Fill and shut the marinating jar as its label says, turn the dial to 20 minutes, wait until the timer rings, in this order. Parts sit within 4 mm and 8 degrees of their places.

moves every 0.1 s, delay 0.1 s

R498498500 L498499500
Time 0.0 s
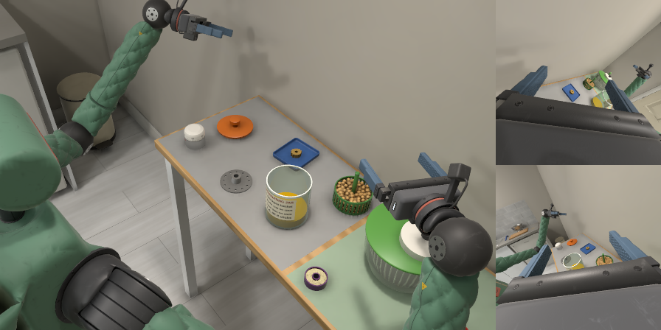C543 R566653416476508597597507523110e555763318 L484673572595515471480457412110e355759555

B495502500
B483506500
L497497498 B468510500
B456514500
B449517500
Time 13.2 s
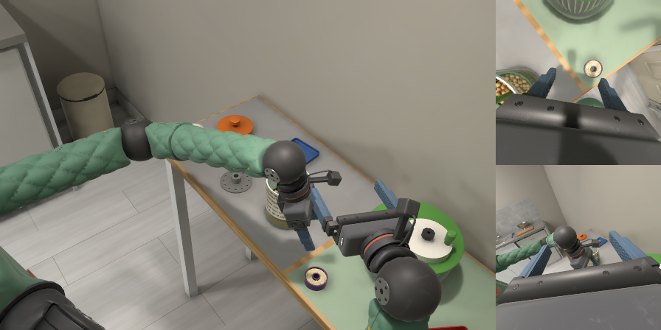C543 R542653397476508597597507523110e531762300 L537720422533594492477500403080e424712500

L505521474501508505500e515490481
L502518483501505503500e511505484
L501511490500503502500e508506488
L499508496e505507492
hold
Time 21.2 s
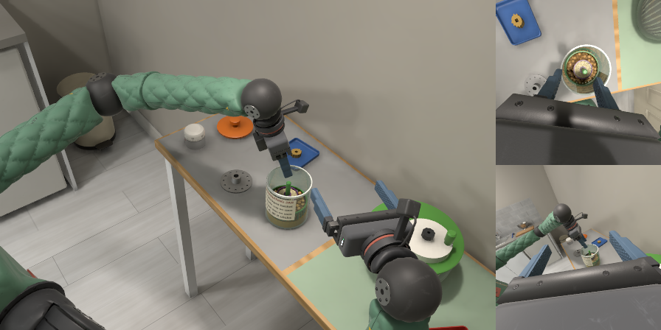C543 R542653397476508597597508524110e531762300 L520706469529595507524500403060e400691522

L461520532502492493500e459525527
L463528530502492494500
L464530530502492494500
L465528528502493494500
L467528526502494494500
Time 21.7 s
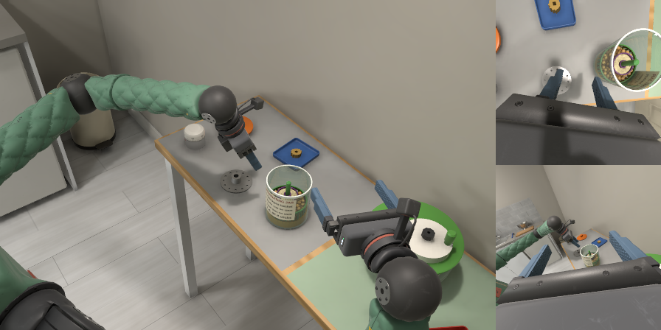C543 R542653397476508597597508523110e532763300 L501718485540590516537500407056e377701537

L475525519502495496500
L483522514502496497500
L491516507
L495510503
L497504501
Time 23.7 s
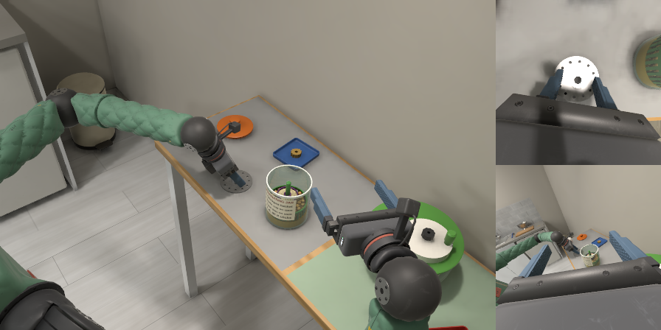C543 R542653397476508597597508523110e532763300 L492742493543588521544500410056e360718542

hold
hold
L498499500500500499460
L499499500500500499460
L499499500500500500460
L499498500500500500460
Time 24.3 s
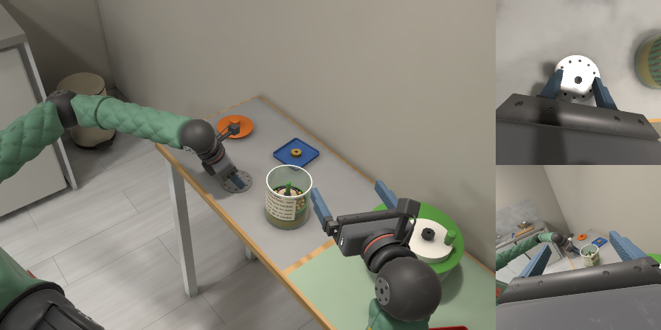C543 R542653397476508597597508523110e532763300 L492743493544587521544499410048e360719542

L498498500500500500472
hold
hold
hold
L499492499
L499483499
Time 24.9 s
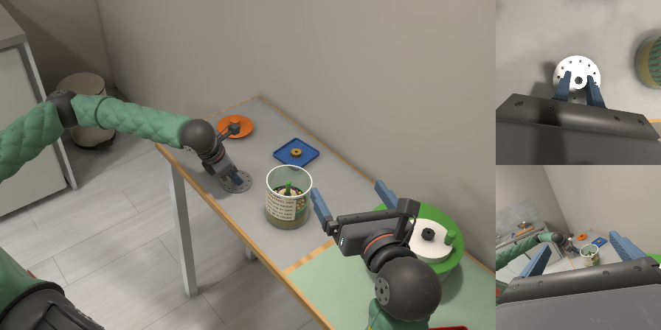C543 R542653397476508597597508523110e532763300 L492743493544588521544499410027e360719542

L500467498
L502454496500501500500
L507446492500502500500
L513444488501503500500
L520449481501505500500
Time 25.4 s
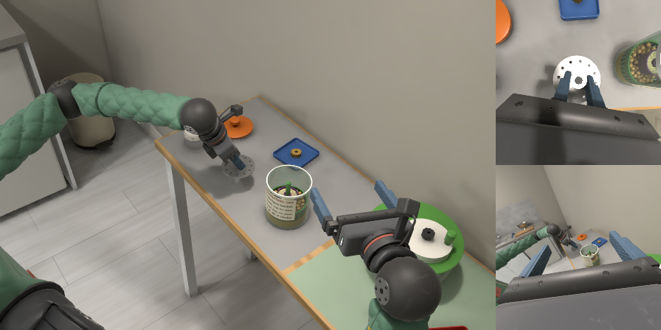C543 R542653397476508597597507523110e532763300 L494724491544588520542499409027e364710542

L528456474500507499500
L535468467500508499500
L539479464500509499500
L540488463500510500500
L538493464500510500500
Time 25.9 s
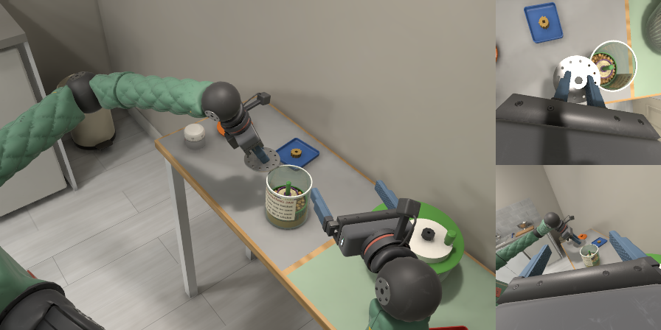C543 R542653397476508597597508523110e532763300 L512708476546588514530500404027e383698534

L532496469501508499500
L524499476501506499500
L515502485500504499500
L507504492
L501502497
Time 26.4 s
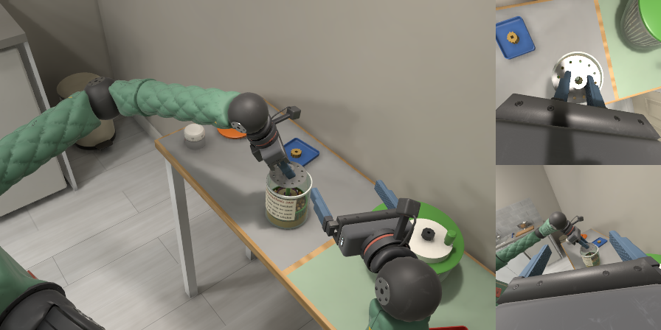C543 R542653397476508597597508523110e532762300 L525708464547588509519500402027e398696524

L499499499
hold
hold
L499503499
L499508499
L499512500
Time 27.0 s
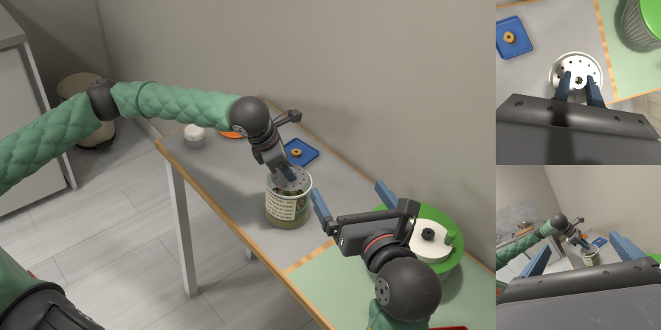C543 R542653397476508597597507523110e532762300 L526710463547588509519500402027e398697524

L498512500
L498513500
L498515499
L499518499
L499519500
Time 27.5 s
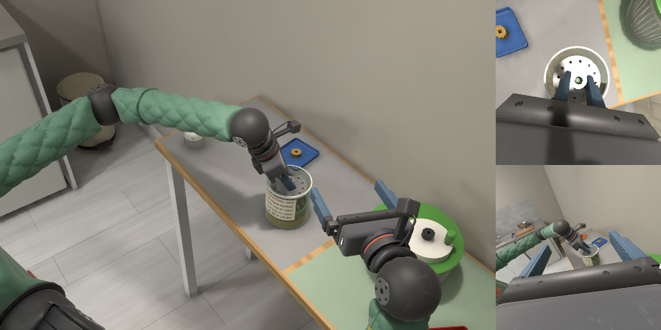C543 R542653397476508597597507523110e532762300 L526718463547588509519500402027e398702525

L498515500
L498508500
L498502500
hold
hold
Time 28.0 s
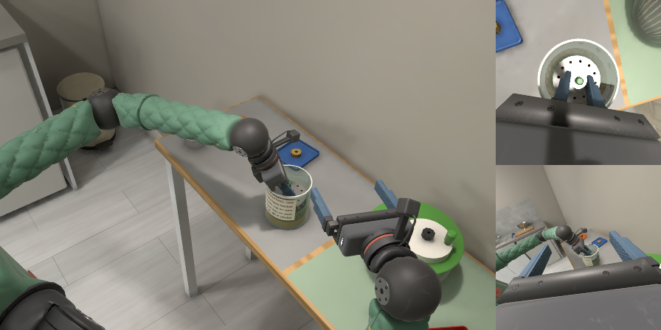C543 R542653397476508597597507523110e532762300 L526724463548588509519500402027e397706525

hold
L499499500500501500510
hold
hold
hold
L498495499
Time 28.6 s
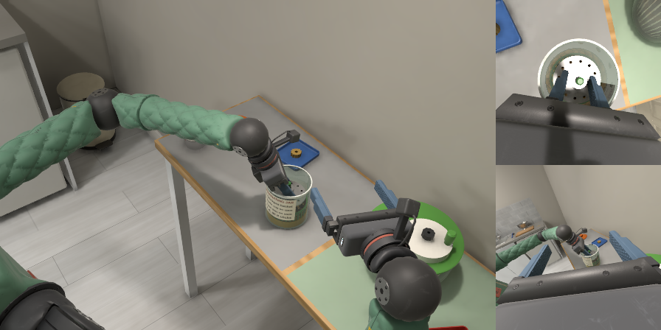C543 R542653397476508597597508523110e532763300 L526724464548588508518500402037e397706525

L498489499
L498479501
L498466503
L493465514500498499500
L485475532501497498500
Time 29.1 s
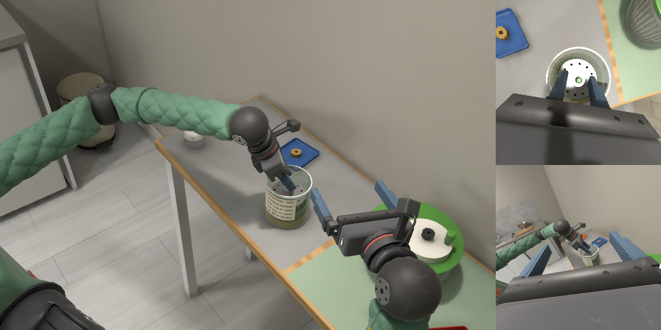C543 R542653397476508597597508523110e532762300 L526715464548588509518500402037e397702525

L479487547501496498525
L477496553500496497500
L478502552500496497500
L478504551501495497500
L479504549501495498500
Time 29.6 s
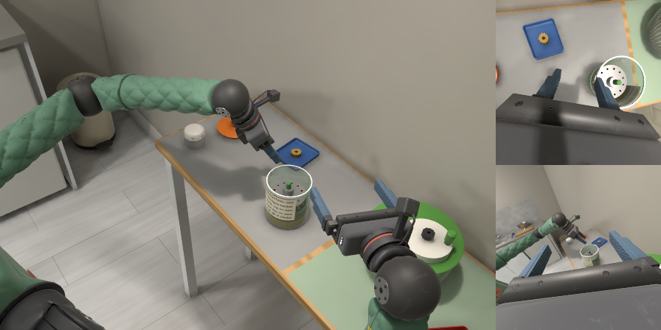C543 R542653397476508597597507523110e532762300 L516711489551585513525500403062e382701534

L479506550501496498500
L478507552501496498500
L477508552501495497500
L478507550501496497500
L478508550501496497500
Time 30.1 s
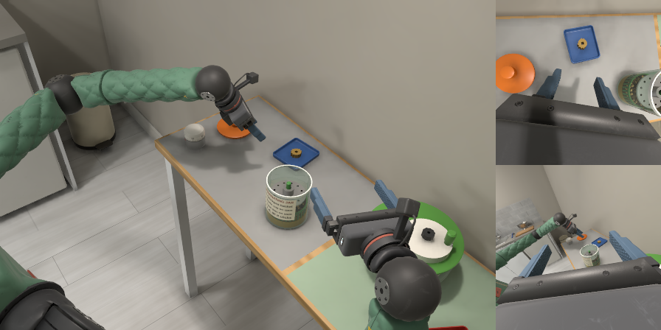C543 R542653397476508597597507523110e532763300 L505715515553583518533500406062e363706542

L479508550501496498500
L478509551501495498500
L479510549501495497500
L480512546501496497500
L483512539501497498500
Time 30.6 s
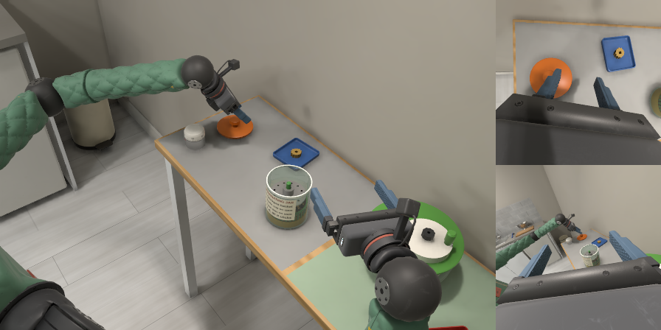C543 R542653397476508597597508523110e532763300 L495721541555580524540500408062e346712547

L487511530501498499500
L490511520501498499500
L494509510
L497505505
hold
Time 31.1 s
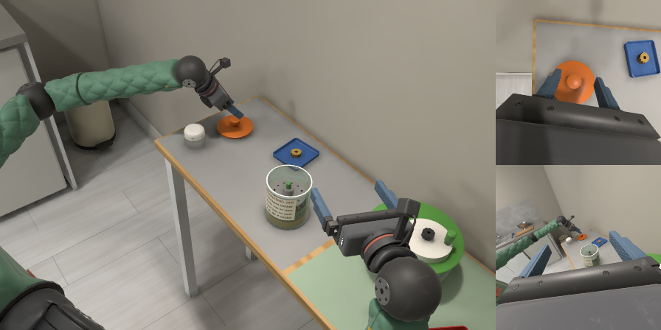C543 R542653397476508597597508523110e532763300 L490727553556579526543500410062e338716548

hold
L498498499
hold
L498502500
L499509501500499500500e502503499
L498518501
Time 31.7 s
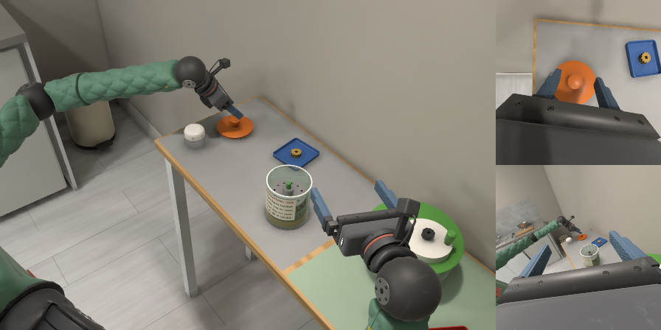C543 R542653397476508597597508523110e532763300 L490728553556579526543500410062e337717548

L498524501
L498525501
L499518500
L499509499
L499503499
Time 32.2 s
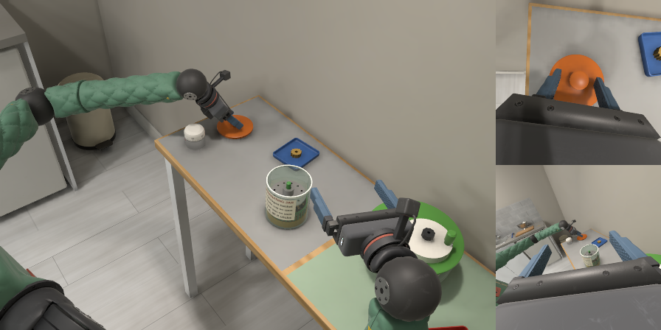C543 R542653397476508597597508523110e531763300 L490739554555579527543500410062e336721547

hold
L499498500500500500460
L499498500500500500460
L499498499500500499460
L498499499500500499460
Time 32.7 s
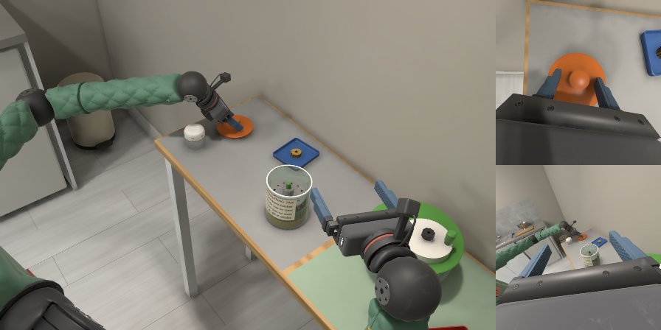C543 R542653397476508597597508523110e531763300 L490740554555579527543500410054e336722547

L498498500500500500467
hold
hold
hold
L499492499
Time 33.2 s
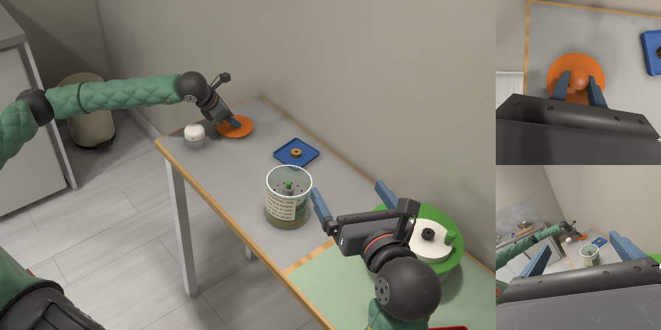C543 R542653397476508597597508523110e531763300 L490740554555579527543500410032e336722547

L499485498
L501472494
L503463488500501500500
L508457477500502500500
L511460467500503500500
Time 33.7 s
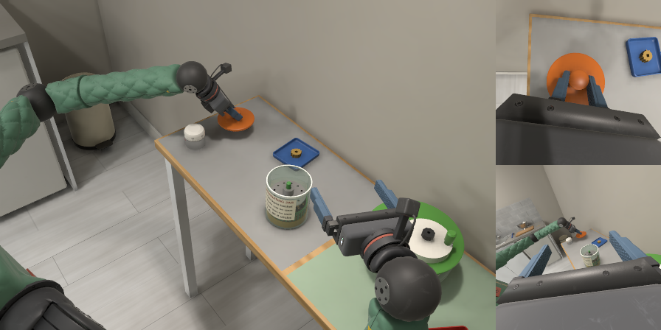C543 R542653397476508597597507523110e531763300 L491728550556579526543500410032e338717548

L515466459500503499500
L517472455500504500500
L518478452500504500500
L519481450500504500500
L519486450500504499500e534490491
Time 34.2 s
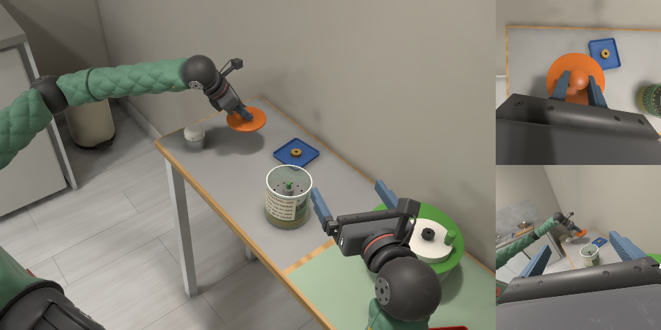C543 R542653397476508597597508523110e531763300 L500714528557579523537500407032e351709546

L519486448500505499500e534492490
L518488449500505500500e534495489
L519490447500505500500e537496487
L520490447500504500500e539495485
L520490448500504500500e539493484
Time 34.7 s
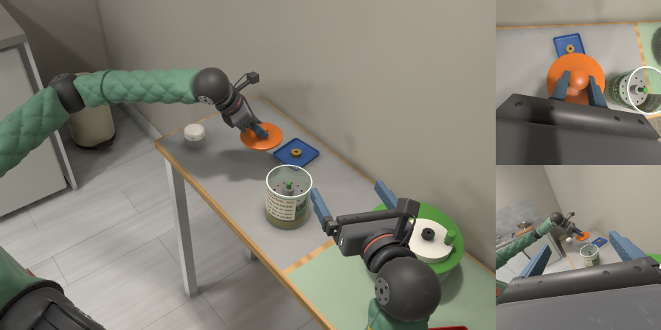C543 R542653397476508597597507523110e531763300 L511709501559579518529500404032e367704541

L519489448499504500500
L518491449499505499500
L518491450500505499500
L517494454500504499500
L514496460500503500500
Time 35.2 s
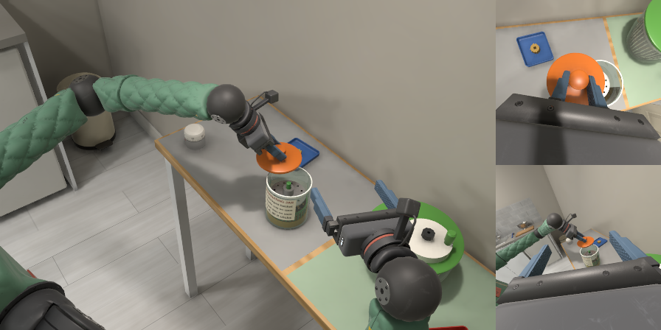C543 R542653397476508597597508523110e532763300 L521705475560579514522500402032e384700533

L510498470500502500500
L506500481500502500500
L503502489
hold
L499500498
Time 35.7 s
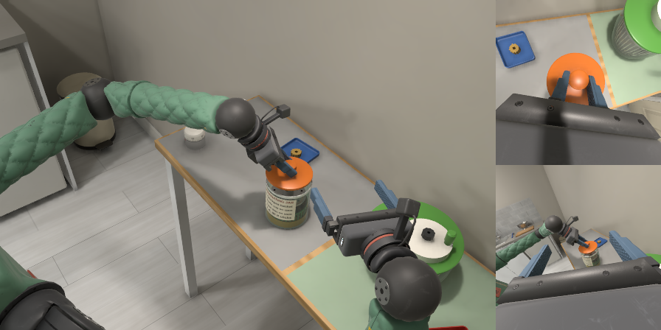C543 R542653397476508597597508523110e532762300 L526705464561579511519500402032e394699527

hold
hold
L498501500
L498505501
L499508501
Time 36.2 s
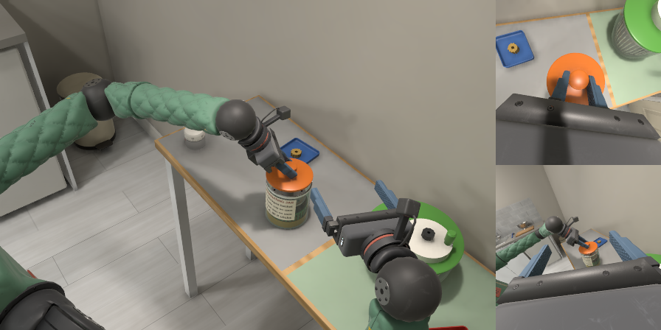C543 R542653397476508597597508523110e532762300 L526706463561579511519500402032e394699527

L499508500
L499507500
L499506500
L499506500
L499508500
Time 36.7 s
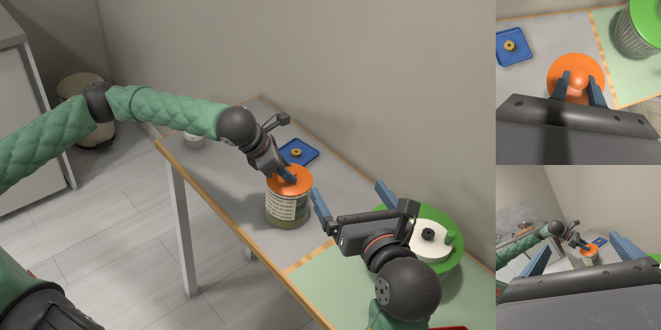C543 R542653397476508597597507523110e532762300 L526710464561579512519500402032e394702527

L500510500
L500512501
hold
hold
L499507501
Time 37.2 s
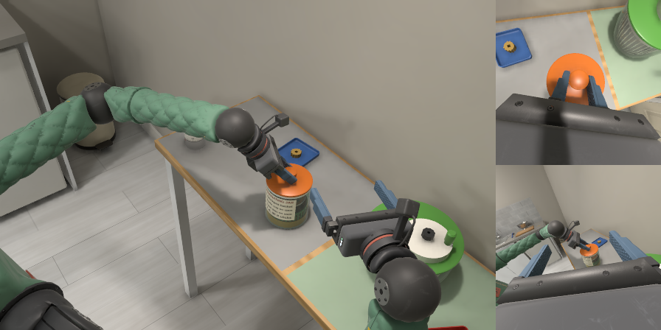C543 R542653397476508597597507523110e531763300 L526711464562578512519500402032e393703528

L498502500
L498500500
L498498500500500502520
hold
hold
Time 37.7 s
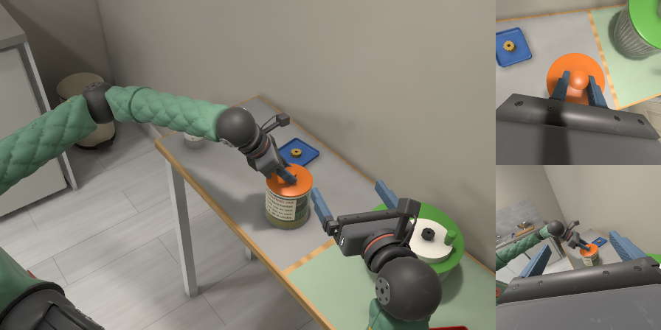C543 R542653397476508597597508523110e532763300 L526711464561578512518500402034e394702527

hold
L498496499
L498492500
L497486501
L490480509499496502500
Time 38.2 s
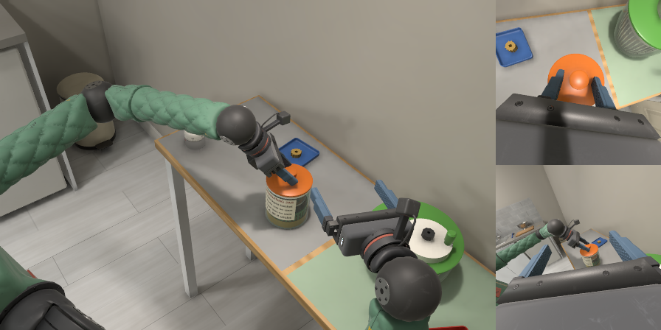C543 R542653397476508597597508523110e532762300 L526709464561579512519500402052e394701527

L481477519499492504528
L471484530498488507500
L465494536497486509500
L462501540496484510500
L462505540496483510500
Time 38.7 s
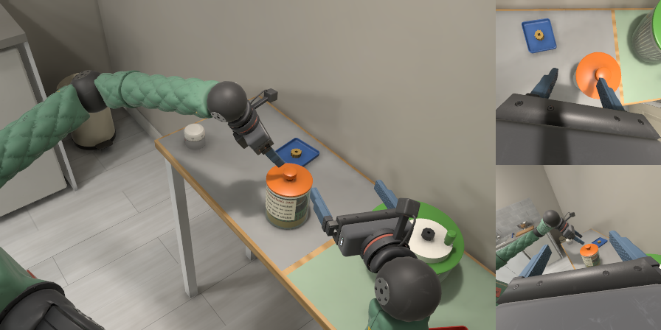C543 R542653397476508597597507523110e532762300 L514702477549585518536500407080e387695531

L461508539496483510500
L461508538495484509500
L462508537494484509500
L463509537494484509500e471489512
L462510538494484508500e468483512
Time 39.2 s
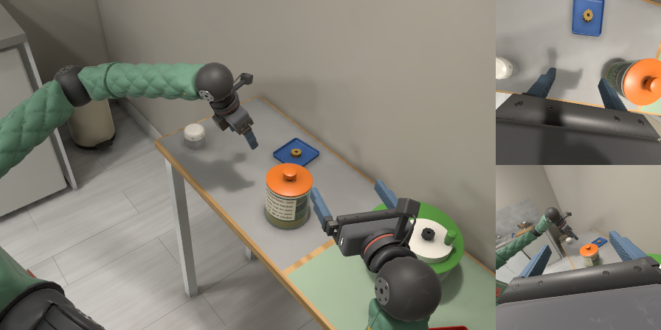C543 R542653397476508597597507523110e532763300 L495707497529593521561499421080e374696538

L462508537494484507500e465476511
L461510537492484507500e467488510
L462509537492483507500e469496509
L463511537491484507500e470492507
L464511537491484506500e468494507
